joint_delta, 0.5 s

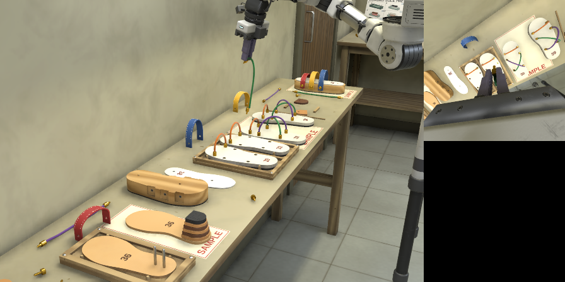R joints 34 112 -77 106 -77 96 92, 701 166 312, 21 -6 -98, -31 -95 0, 11. Torso joints 676. Base. Camera 74 1677 659, 42 -83 -37, -89 -45 0

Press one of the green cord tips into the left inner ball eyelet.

R390462510452576532223489 B500500500
